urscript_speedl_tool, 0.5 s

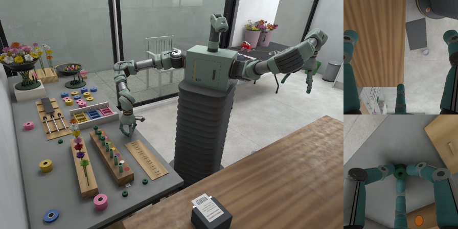R -231 841 1161, 0 100 1, -59 0 -81, 22, tips 0 -20 144, 17 10 143, -15 9 143. L 699 453 1122, 0 100 0, -90 0 44, 142, tips 0 82 147, 71 -41 147, -71 -41 147. Base. Camera 858, 2 51 86, 100 -4 0

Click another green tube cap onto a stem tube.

speedl(in_tool([-0.001, 0.001, 0.000, 0.00, 0.00, 0.00]), a=5) # right
rq_move(189) # right
set_thumb([0.000, -0.029, 0.011]) # right
set_index([0.036, 0.019, 0.018]) # right
set_middle([-0.036, 0.021, 0.019]) # right
speedl(in_tool([0.000, 0.000, 0.000, 0.00, 0.00, 0.00]), a=5) # left
rq_move(0) # left
set_thumb([0.000, 0.000, 0.000]) # left
set_index([0.000, 0.000, 0.000]) # left
set_middle([0.000, 0.000, 0.000]) # left
set_base([0.000, 0.000, 0.000])
